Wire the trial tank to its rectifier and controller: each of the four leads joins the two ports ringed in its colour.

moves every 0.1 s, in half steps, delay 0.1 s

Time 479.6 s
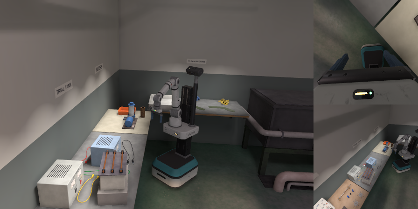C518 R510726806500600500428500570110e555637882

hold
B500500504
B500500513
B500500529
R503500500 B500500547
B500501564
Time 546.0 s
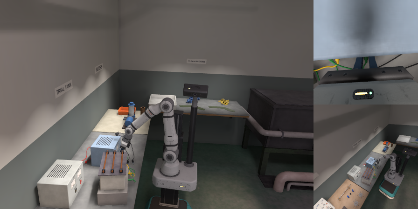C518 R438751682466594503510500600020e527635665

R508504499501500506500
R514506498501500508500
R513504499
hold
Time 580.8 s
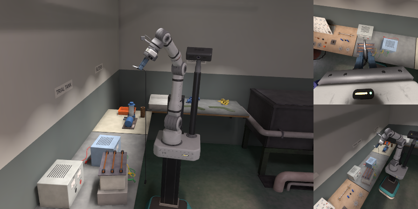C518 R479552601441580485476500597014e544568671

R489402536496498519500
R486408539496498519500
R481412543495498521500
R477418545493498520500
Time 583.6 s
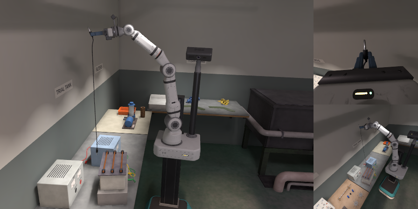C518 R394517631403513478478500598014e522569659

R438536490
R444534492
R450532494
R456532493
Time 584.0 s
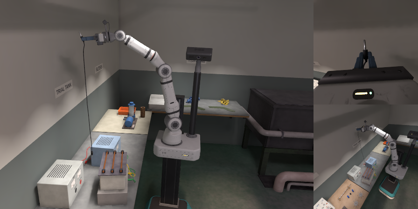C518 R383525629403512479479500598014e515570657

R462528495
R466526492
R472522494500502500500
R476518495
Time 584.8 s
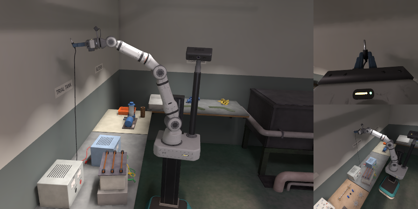C518 R373533627403512480479500598014e509572656

R497502500
hold
R500500500
hold
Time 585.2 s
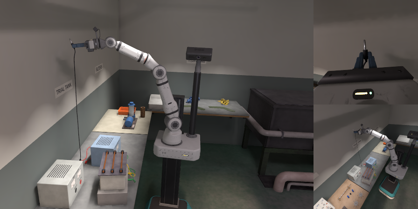C518 R372533627403512480479500598014e508572656

hold
hold
hold
hold
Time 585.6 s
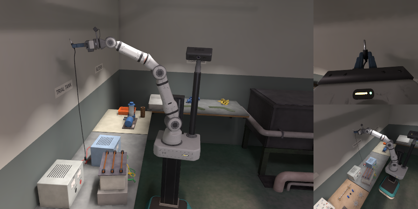C518 R372533627403512480479500598014e508572656

hold
hold
hold
hold
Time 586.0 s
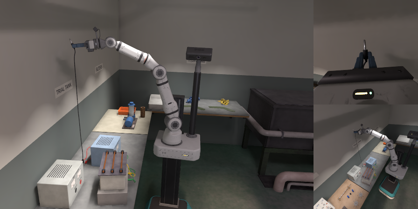C518 R372533627403512480479500598014e508572656

hold
hold
hold
hold
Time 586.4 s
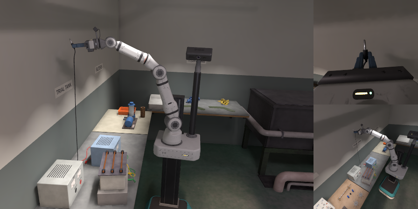C518 R372533627403512480479500598014e508572656

hold
hold
hold
hold
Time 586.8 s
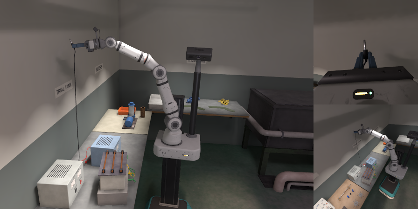C518 R372533627403512480479500598014e508572656

hold
hold
hold
hold
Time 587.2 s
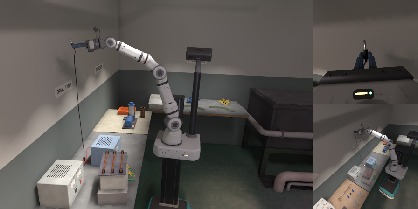C518 R372533627403512480479500598014e508572656

hold
R504518501501500498500
R510536500501500496500
R514550501502500494500
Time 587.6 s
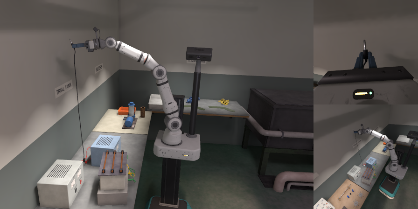C518 R372536627403513480479500598014e511571656

R517554500500500493500
R519562501501500491500
R523564502502498487500
R534568505503498485500
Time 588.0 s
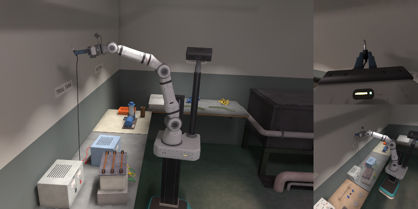C518 R377549627404520479479500598014e519569658

R544570507504498481500
R556574508505496476500
R567572509507494473500
R572574510508494471500
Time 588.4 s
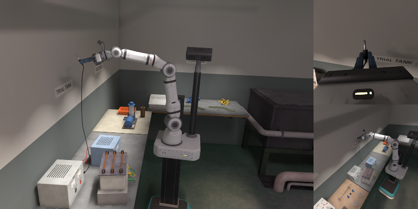C518 R387563629409534478477500597014e529568660

R573572511507494470500
R571572512507496470500
R566568511507496473500
R557558510506496478500
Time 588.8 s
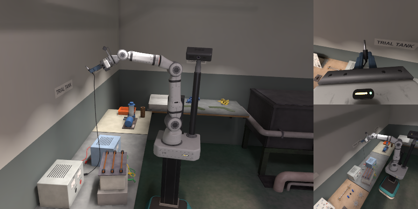C518 R402578631418552477473500596014e540567662

R547548510504496481500
R532536506503496485500
R522524504503498490500
R512512501
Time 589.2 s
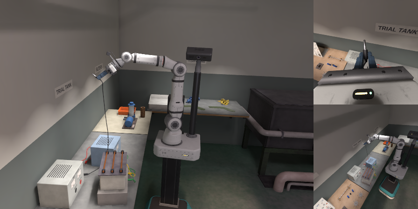C518 R409586633424561477471500596014e544567663

R504504501501500498500
hold
R498498499
hold
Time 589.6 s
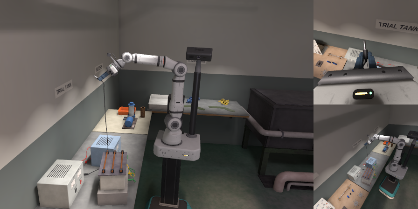C518 R410586633425562477471500596014e544567663

hold
hold
hold
hold
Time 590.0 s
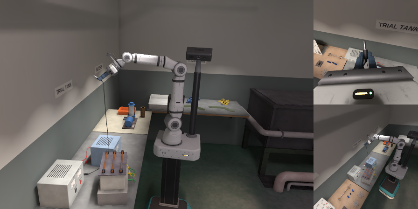C518 R410586633425562477471500596014e544567663

hold
hold
R500500500
R500506500
